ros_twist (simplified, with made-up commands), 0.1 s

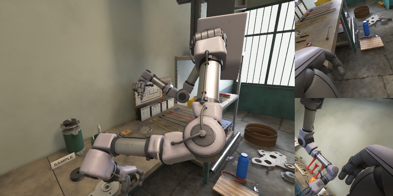R 416 21 311, -20 71 -68, -18 65 74, 36, tips 15 22 124, 23 73 126, 5 73 125, -11 40 66, -27 38 59. L 269 455 59, -25 5 -97, 5 100 4, 33, tips 16 -13 111, 24 -79 112, 5 -43 74, -11 -40 66, -27 -38 59. Base. Camera 46 814 556, 37 -89 -29, -93 -37 -6

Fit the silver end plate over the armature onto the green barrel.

right_twist: {linear: {x: 0.000, y: 0.000, z: 0.000}, angular: {x: 0.00, y: 0.00, z: 0.00}}
right_gripper: {position: 0.036}
right_thumb: {thumb_x: 0.000, thumb_y: 0.000, thumb_z: 0.000}
right_index: {index_x: 0.000, index_y: 0.000, index_z: 0.000}
right_middle: {middle_x: 0.000, middle_y: 0.000, middle_z: 0.000}
right_ring: {ring_x: 0.000, ring_y: 0.000, ring_z: 0.000}
right_little: {little_x: 0.000, little_y: 0.000, little_z: 0.000}
left_twist: {linear: {x: 0.000, y: 0.000, z: 0.000}, angular: {x: 0.00, y: 0.00, z: 0.00}}
left_gripper: {position: 0.033}
left_thumb: {thumb_x: 0.000, thumb_y: 0.000, thumb_z: 0.000}
left_index: {index_x: 0.000, index_y: 0.000, index_z: 0.000}
left_middle: {middle_x: 0.000, middle_y: 0.000, middle_z: 0.000}
left_ring: {ring_x: 0.000, ring_y: 0.000, ring_z: 0.000}
left_little: {little_x: 0.000, little_y: 0.000, little_z: 0.000}
cmd_vel: {linear: {x: -0.026, y: 0.150}, angular: {z: -0.53}}
